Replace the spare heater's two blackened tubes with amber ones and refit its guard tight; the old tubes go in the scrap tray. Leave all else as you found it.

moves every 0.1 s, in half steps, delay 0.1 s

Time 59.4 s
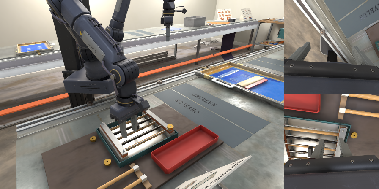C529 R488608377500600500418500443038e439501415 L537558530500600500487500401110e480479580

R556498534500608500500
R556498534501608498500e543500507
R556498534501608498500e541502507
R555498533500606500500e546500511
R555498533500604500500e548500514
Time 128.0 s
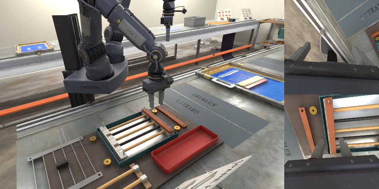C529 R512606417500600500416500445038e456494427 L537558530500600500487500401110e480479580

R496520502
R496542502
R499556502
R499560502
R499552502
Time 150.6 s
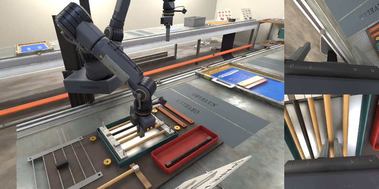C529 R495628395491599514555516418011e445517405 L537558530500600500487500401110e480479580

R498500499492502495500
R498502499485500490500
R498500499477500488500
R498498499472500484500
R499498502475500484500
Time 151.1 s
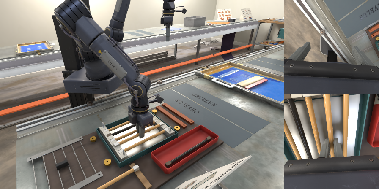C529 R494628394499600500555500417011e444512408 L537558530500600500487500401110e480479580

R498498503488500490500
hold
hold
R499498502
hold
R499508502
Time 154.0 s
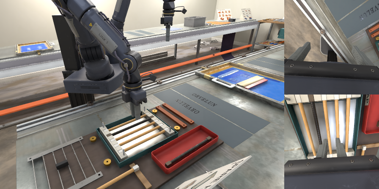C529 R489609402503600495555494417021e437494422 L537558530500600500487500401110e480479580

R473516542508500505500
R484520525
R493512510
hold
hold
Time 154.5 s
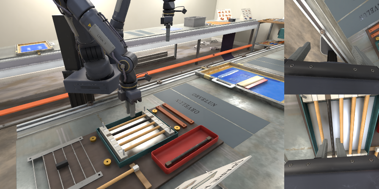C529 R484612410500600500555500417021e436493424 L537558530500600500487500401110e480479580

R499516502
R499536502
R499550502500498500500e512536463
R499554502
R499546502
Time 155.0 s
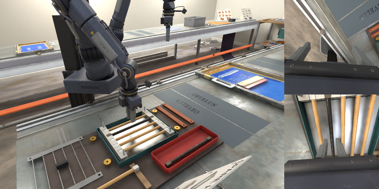C529 R484621410500600500556500417021e438498419 L537558530500600500487500401110e480479580

R499534502
R499526502
R499522502
R499512502
hold
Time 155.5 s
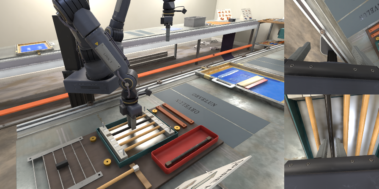C529 R485630410500600500556500417021e442505413 L537558530500600500487500401110e480479580

hold
R498498503500500500479
hold
hold
hold
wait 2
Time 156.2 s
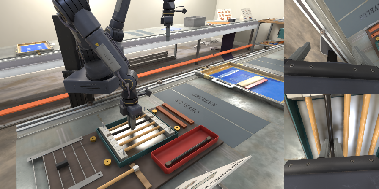C529 R485630410500600500556500417011e443505413 L537558530500600500487500401110e480479580

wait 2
R499484502
R499472502
R499464502
R499460502
R497450501
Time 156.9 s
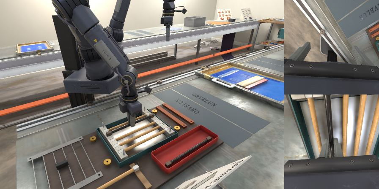C529 R485624410500600500556500417010e440500416 L537558530500600500487500401110e480479580

R499444502
R498452503
R498468503
R499484502
R499494502
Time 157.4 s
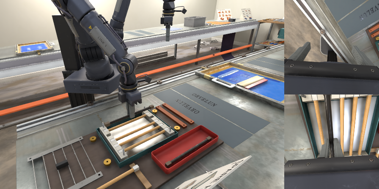C529 R484613410500600500556500417010e436494422 L537558530500600500487500401110e480479580

hold
hold
R517496492
R542496480
R567496467
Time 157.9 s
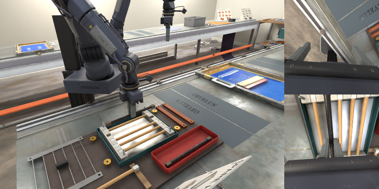C529 R487613408500600500556500417010e437494422 L537558530500600500487500401110e480479580

R582496458e536546459
R595494452
R595494452
R595494452
R595494452
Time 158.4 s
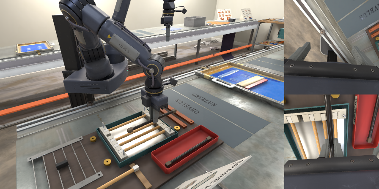C529 R513612395499600500556501417010e451509411 L537558530500600500487500401110e480479580

R595492452
R592498455
R578520460498498499500
R560546470
R533566483e538568489
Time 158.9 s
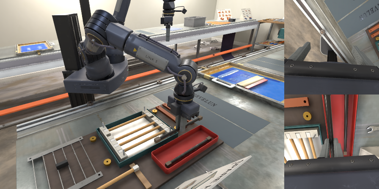C529 R535615384499600500556501417010e465522408 L537558530500600500487500401110e480479580

R510572495
R497562501
R496546502
R497532501
R499522502500500500510
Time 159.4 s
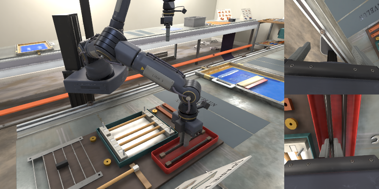C529 R538632382500600500556500417010e472536406 L537558530500600500487500401110e480479580

R499510502500500500509
R498502503
hold
hold
hold
R499480502
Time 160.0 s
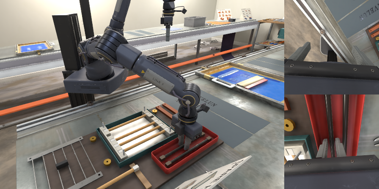C529 R537633383499600500556500417019e472537406 L537558530500600500487500401110e480479580

R499460502
R499444502
R497436501
R494422501
R486414496e476460504
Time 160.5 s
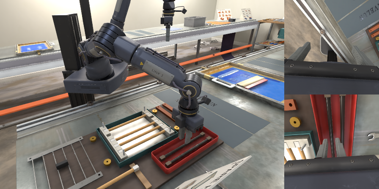C529 R537621382500600500556500417019e470528408 L537558530500600500487500401110e480479580

R459430478
R431458460502500501500
R414482449
R404492442502500501500
R401498443502500501500
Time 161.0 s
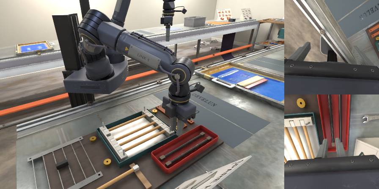C529 R522608373499600501556501417019e456521405 L537558530500600500487500401110e480479580

R401498443502500501500
R401498443502500501500
R403498444502500501500
R401498443e450510489
R404498442502502501500
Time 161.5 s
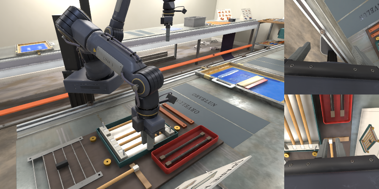C529 R498609358498600502557503418019e444519404 L537558530500600500487500401110e480479580

R404498442
R405500445502500501500
R416512453
R434524462502500501500
R459532478
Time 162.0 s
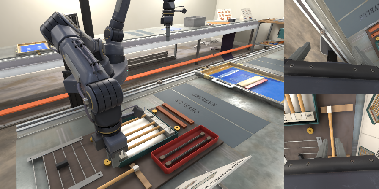C529 R472611342498600504556505417019e432525400 L537558530500600500487500401110e480479580

R484530492499500502500
R496518499
hold
R498498503
hold
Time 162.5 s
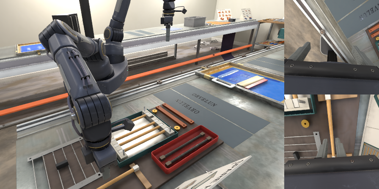C529 R468616340497600504556505417019e432528399 L537558530500600500487500401110e480479580

R499502502
R499516502
R498534503
R497548505
R496554507
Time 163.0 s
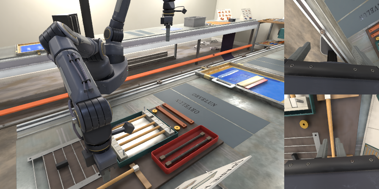C529 R468620340497600504556505417019e432530399 L537558530500600500487500401110e480479580

R495544504
R498534503
R498526503
R498522503
R498512503
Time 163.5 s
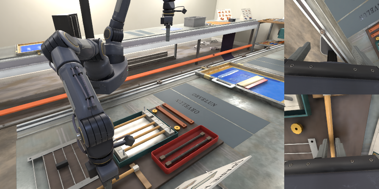C529 R468632341497600504556505417019e433537397 L537558530500600500487500401110e480479580

hold
hold
R497496501500500500481
hold
hold
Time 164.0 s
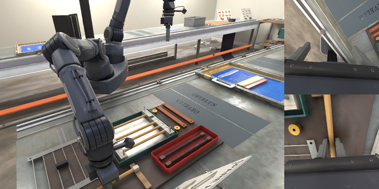C529 R468633340497600504556505417012e433537397 L537558530500600500487500401110e480479580

hold
hold
hold
R499484502e493498500
R499470502
R499458502
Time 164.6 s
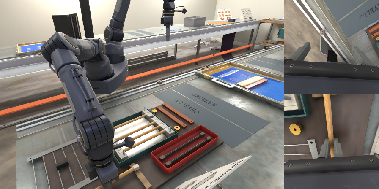C529 R468632341497600504556506417010e432537397 L537558530500600500487500401110e480479580

R501452503
R498442503
R499436502
R499446502
R499460502
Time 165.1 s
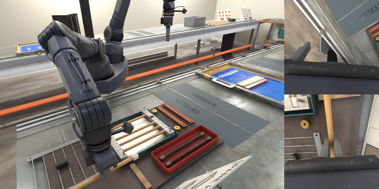C529 R468618341497600504556505417010e431529399 L537558530500600500487500401110e480479580

R498480503
hold
hold
R504496524
R511496550
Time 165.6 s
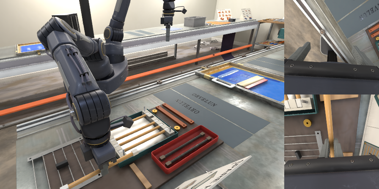C529 R468614342497600505556506417010e431525401 L537558530500600500487500401110e480479580

R516494577
R519494599e486444529
R523492608e491444532
R523494611e499446535
R524494613e506450535
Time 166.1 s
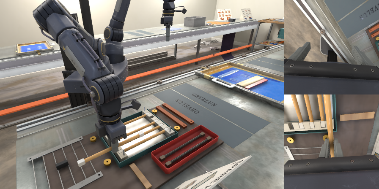C529 R473613364497600504556505417010e428513407 L537558530500600500487500401110e480479580

R525494612e510456533
R526492615501502498500e513458532
R524494613e515462531
R523496611e518470528
R523504603502500501500
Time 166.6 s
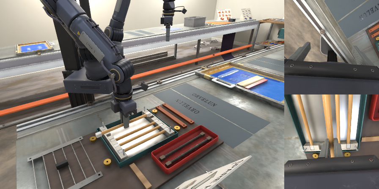C529 R480612394497600504555505417010e431500416 L537558530500600500487500401110e480479580

R519526581
R512548555
R504550527
R499538509
R498520503
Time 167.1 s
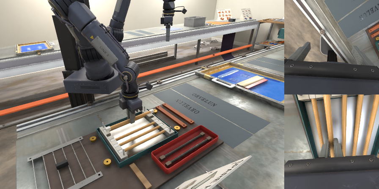C529 R484623410497600505555506417010e438502415 L537558530500600500487500401110e480479580

hold
R499498502
hold
R497498501498500499500
R497500498485500493500
R498504496474502485500
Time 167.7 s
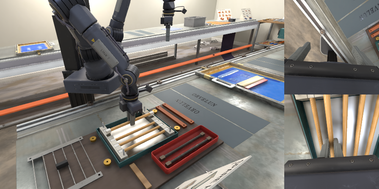C529 R484624410497600504555505417010e439503414 L537558530500600500487500401110e480479580

R498504499470502483500
R498502499472500484500
R499502502483500489500
R498506503493500496500
R497508501
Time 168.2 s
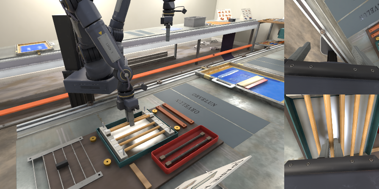C529 R484625409510598482554479418010e445497420 L537558530500600500487500401110e480479580

R499506502
R501502503
hold
R502498504
R504498505
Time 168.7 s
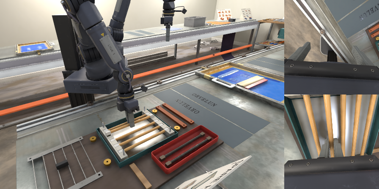C529 R484627409510598481554479418010e446498419 L537558530500600500487500401110e480479580

hold
R501500503501500498500
R499500502502500497500
R496500502
R496500502
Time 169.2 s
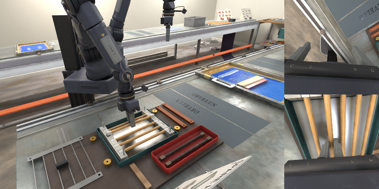C529 R485627409511598482554479418010e446499419 L537558530500600500487500401110e480479580

R497500505
hold
R496500502
R496502502503500502500
R496502502507500504500
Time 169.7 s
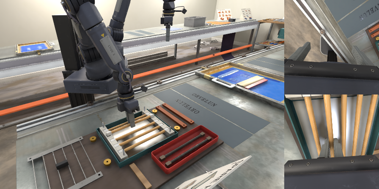C529 R484628409511598482554479418010e446499419 L537558530500600500487500401110e480479580

R497502501513500509500
R497500501520500513500e493514486
R497500501523500515500
R499500502525500516500
R498500503517500511500
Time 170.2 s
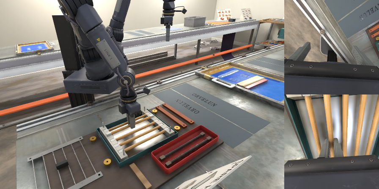C529 R484629409500600499555499417010e444504414 L537558530500600500487500401110e480479580

R499498502
R499496502500500500500
hold
hold
R499508502
